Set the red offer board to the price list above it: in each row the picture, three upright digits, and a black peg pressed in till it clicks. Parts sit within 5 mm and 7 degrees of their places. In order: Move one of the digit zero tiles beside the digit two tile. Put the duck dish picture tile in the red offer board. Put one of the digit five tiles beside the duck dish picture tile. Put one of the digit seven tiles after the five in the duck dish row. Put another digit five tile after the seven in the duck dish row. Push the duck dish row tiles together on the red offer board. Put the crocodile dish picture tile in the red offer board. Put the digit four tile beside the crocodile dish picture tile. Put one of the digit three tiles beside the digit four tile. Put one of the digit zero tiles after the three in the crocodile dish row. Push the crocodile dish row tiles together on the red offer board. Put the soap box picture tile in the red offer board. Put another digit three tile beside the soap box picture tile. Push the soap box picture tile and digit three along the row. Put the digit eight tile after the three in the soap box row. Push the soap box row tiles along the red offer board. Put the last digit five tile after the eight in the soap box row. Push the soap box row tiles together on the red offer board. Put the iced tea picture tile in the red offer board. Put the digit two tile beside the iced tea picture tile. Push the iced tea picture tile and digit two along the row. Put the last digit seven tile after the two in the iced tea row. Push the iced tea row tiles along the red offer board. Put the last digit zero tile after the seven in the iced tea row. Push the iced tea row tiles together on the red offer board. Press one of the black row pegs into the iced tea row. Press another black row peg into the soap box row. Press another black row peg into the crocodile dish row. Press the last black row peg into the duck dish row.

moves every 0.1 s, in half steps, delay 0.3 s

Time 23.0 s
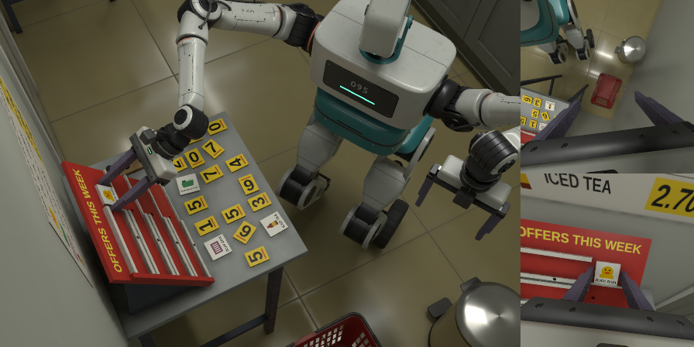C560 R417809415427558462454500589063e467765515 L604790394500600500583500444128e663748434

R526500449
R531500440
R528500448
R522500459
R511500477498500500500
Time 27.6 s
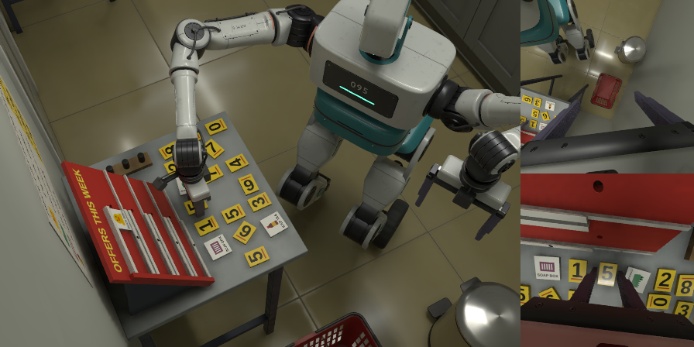C560 R462864437500600500457500590039e460785512 L604790394500600500583500444128e663748434

R500500500500500500490
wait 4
R500478500
R496456497500500502500
R479432489494500511500
R462418482489498523500
R445410474483498534500
R432408468480498541500e514450514
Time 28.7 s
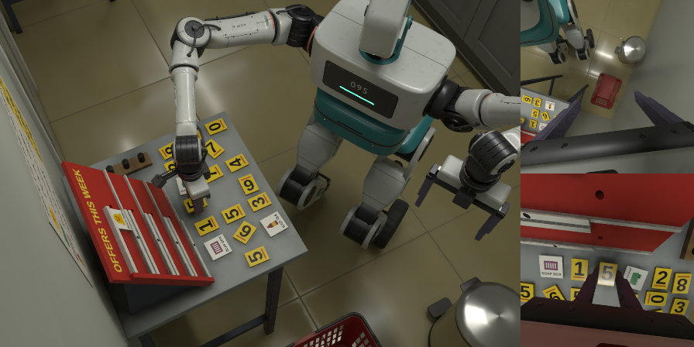C560 R462860437499600499457500590039e461783512 L604790394500600500583500444128e663748434

R426408465479498545500
R427408463477498545500
R427410463477500545500
R426408465477500545500
R426406465477498545500
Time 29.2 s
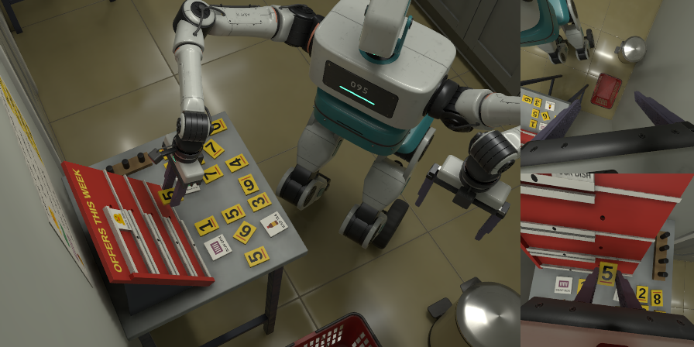C560 R444833429464592481455501589039e464770517 L604790394500600500583500444128e663748434

R428412465479498543500
R444430471483498536500e510482500
R463452480488500525500e508488501
R481474491494500513500
hold
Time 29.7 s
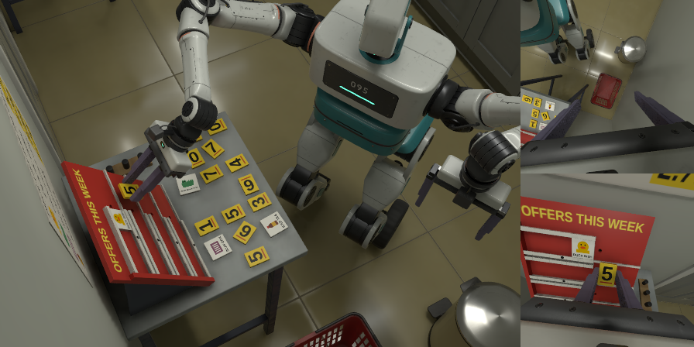C560 R426811420435567466454501589039e466765518 L604790394500600500583500444128e663748434

R498500500
R500500500
hold
hold
hold
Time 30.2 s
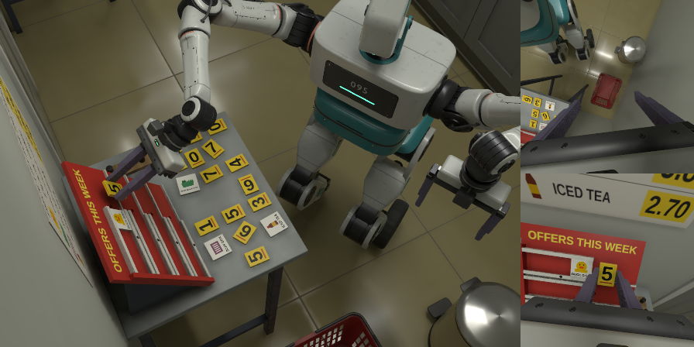C560 R421804417427557462454500589039e467764518 L604790394500600500583500444128e663748434

hold
R489508494
R479516489
R477522489
R483520491
R490512497
R496506499500500500510
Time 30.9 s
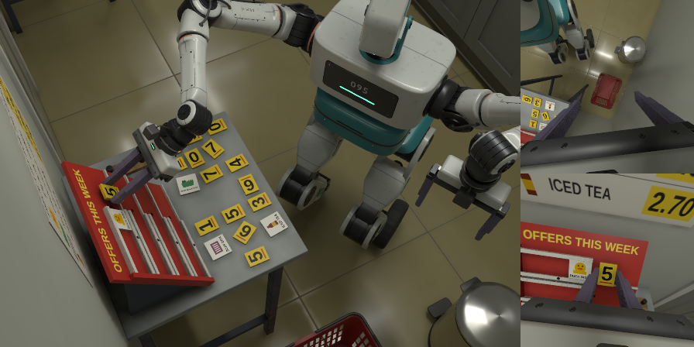C560 R418806416427558462454500589039e467765516 L604790394500600500583500444128e663748434

R496506499500500500509
hold
hold
hold
hold
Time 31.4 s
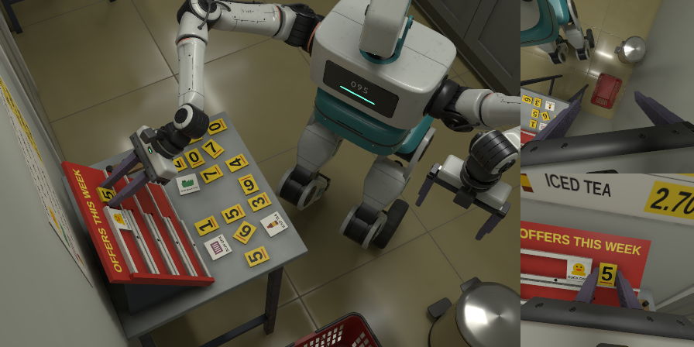C560 R417808415427557462454500589047e466767516 L604790394500600500583500444128e663748434

R502498498
R508500487
R518502472
R527502455
R530502446
R526500451
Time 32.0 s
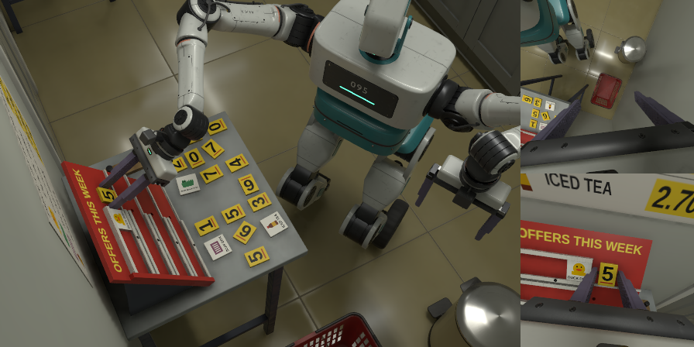C560 R417809414427557462454500589048e467767514 L604790394500600500583500444128e663748434

R519500464
R511498479500500500500
R503500492
hold
hold
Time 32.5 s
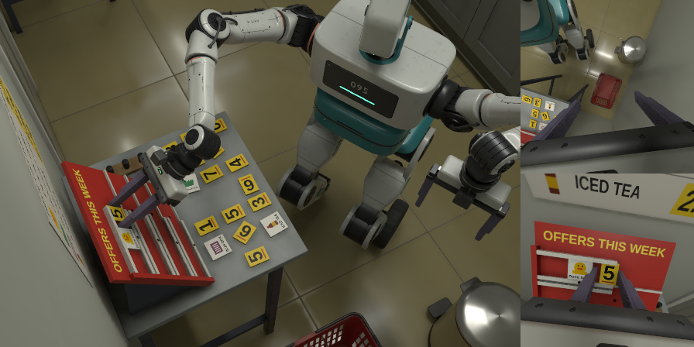C560 R424809402427557462454500589048e473768503 L604790394500600500583500444128e663748434

hold
R513488508
R528480518500500498500
R545488535503500492500e500472528
R557508553508500485500
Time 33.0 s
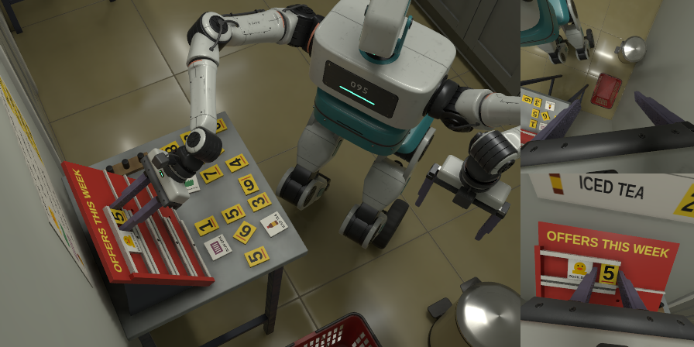C560 R425809401427557462454500589048e473768502 L604790394500600500583500444128e663748434

R559534565513500478500
R556556571519498470500
R554568573519498466500
R554570575519498466500
R554570575519500466500
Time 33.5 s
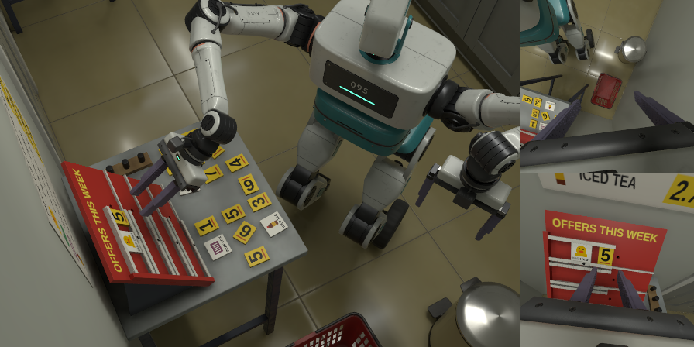C560 R437809412433566465454500589048e471763510 L604790394500600500583500444128e663748434

R554570575519500466500e477516535
R553570577519498466500e478516537
R553568577519498466500
R554570575519498464500
R554568573519498466500
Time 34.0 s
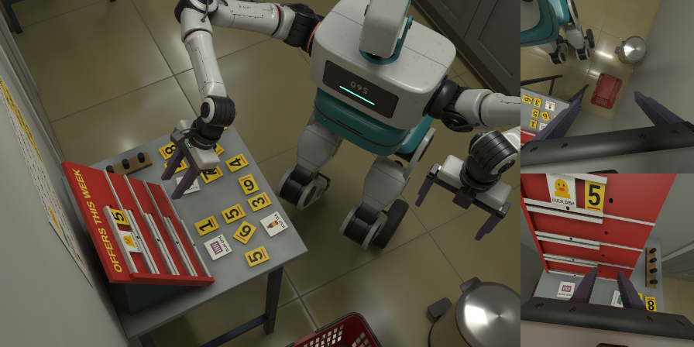C560 R451828432457587477452499588048e464767521 L604790394500600500583500444128e663748434

R552566572519498466500
R548562570517498468500
R538550554512500475500
R527532536509500483500
R513516518
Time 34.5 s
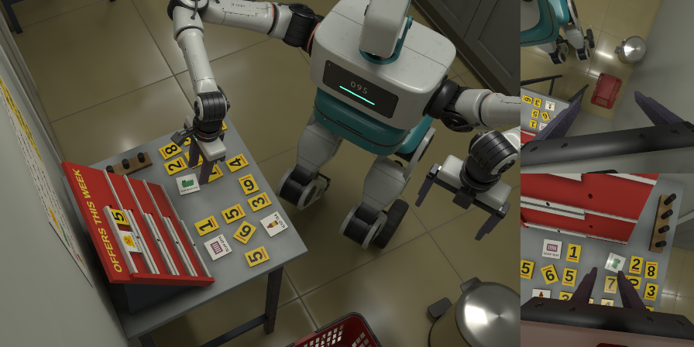C560 R467848455489599494450500586048e457777533 L604790394500600500583500444128e663748434

R505506505503500496500
hold
hold
hold
hold
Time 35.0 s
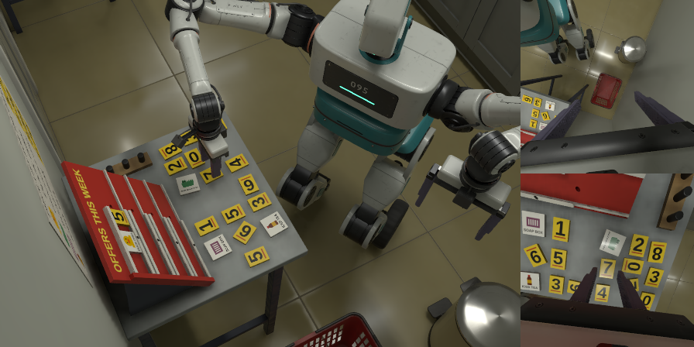C560 R472854461500600499450500586048e456780535 L604790394500600500583500444128e663748434

hold
R500512502
R498528502e500500498
R498538502e499506496
R500540500500498500500
R500534500
R500524500
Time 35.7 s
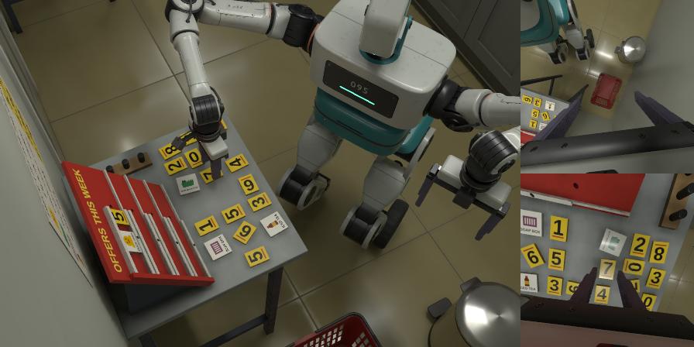C560 R472857462500600500450500586048e455780535 L604790394500600500583500444128e663748434

R500512500
hold
R500500500
R500500500500500500460
R500500500500500500460
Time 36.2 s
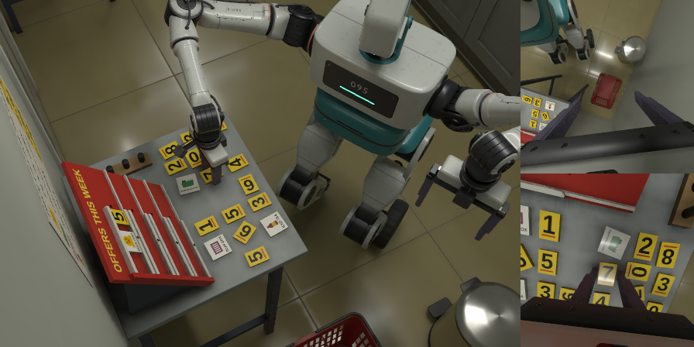C560 R472865462500600500449500586048e455783533 L604790394500600500583500444128e663748434

R500500500500500500460
hold
hold
R500500500500500500490
R500500500500500500490
R500500500500500500490
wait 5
R500482500
R496462497500500502500
R484442485497500508500
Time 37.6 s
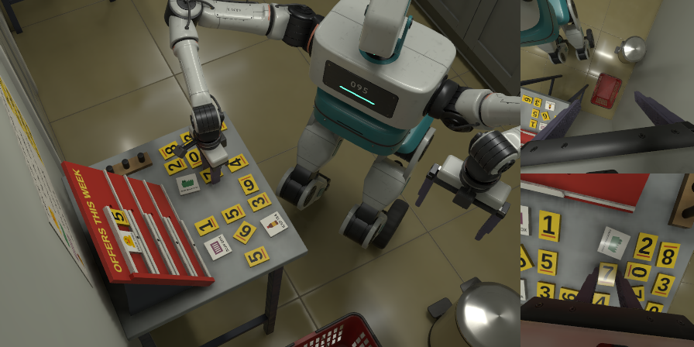C560 R472865462500600500449500586039e455783534 L604790394500600500583500444128e663748434

R470430471492502515500
R452428458489502523500
R441432449485502530500e517462484
R436432442483502532500
R434432442483502534500
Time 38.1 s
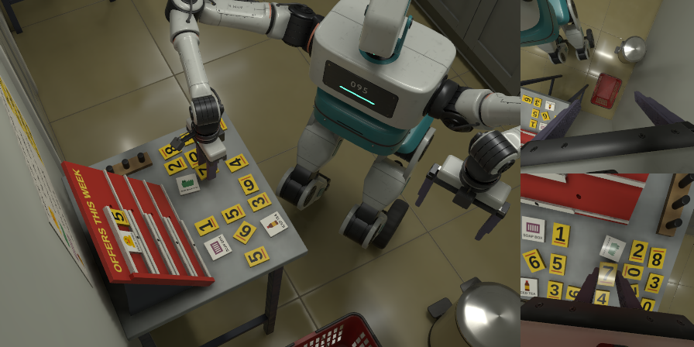C560 R467851457492600495450500586039e457777533 L604790394500600500583500444128e663748434

R432434443483502534500
R432434441481502534500
R434432442481502532500
R434432442481502532500
R434432442481500534500e515480480
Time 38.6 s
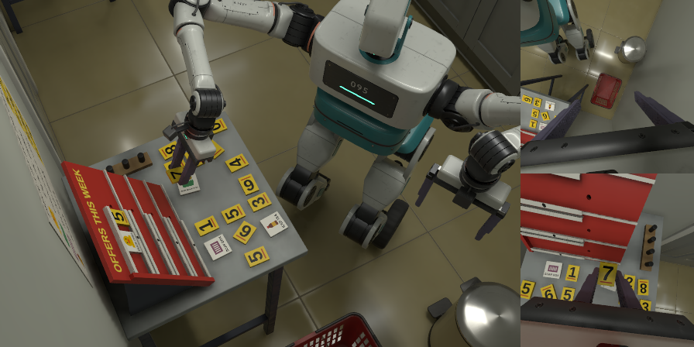C560 R451834443466592483451498587039e460770529 L604790394500600500583500444128e663748434

R434432442481500534500
R436432444481502534500
R439438446481502532500
R452452456486500524500
R468466471489500517500
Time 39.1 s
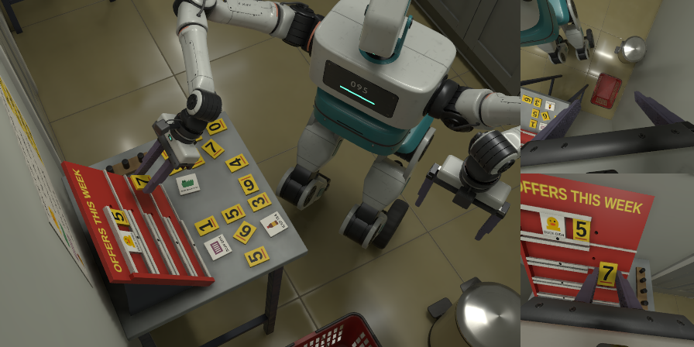C560 R431814426438572468453499588039e465765521 L604790394500600500583500444128e663747434

R484484485
hold
hold
hold
hold
